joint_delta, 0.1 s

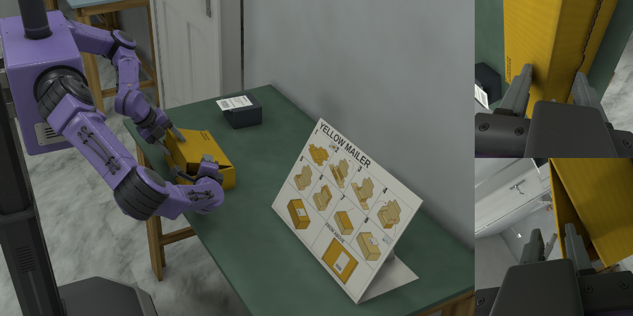R joints 45 67 90 106 20 -36 -27, 431 -121 117, 32 93 -18, -32 -7 -94, 30. L joints 60 27 80 126 -120 -117 52, 376 23 113, 57 1 -82, -82 -2 -57, 53. Torso joints 788. Base. Camera 4 -1478 1091, 30 77 -56, 93 -37 -1

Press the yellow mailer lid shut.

R523544489485500432553500 L492497479479466533492499 B500500500
